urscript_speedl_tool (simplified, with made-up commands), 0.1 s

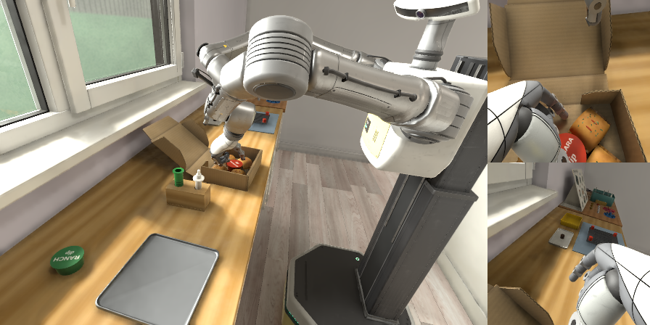R -107 313 911, -34 94 9, 24 0 97, 53, tips 11 4 134, 16 99 135, 7 47 80, -11 44 71. L -18 431 797, 37 83 41, 92 -39 -2, 53, tips 11 -4 134, 16 -99 135, 6 -47 81, -11 -43 71. Base. Camera 468, 4 48 88, 100 -7 0

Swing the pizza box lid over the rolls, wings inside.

right: speedl(in_tool([-0.018, 0.109, -0.016, 0.40, 0.14, -0.47]), a=5)
right: rq_move(125)
right: set_thumb([0.000, 0.000, 0.000])
right: set_index([0.000, 0.000, 0.000])
right: set_middle([0.000, 0.000, 0.000])
right: set_ring([0.000, 0.000, 0.000])
left: speedl(in_tool([0.023, 0.059, -0.100, 0.00, 0.00, 0.00]), a=5)
left: rq_move(118)
left: set_thumb([0.000, 0.000, 0.000])
left: set_index([0.003, 0.015, 0.004])
left: set_middle([0.000, 0.000, 0.000])
left: set_ring([0.000, 0.000, 0.000])
set_base([0.000, 0.000, 0.00])
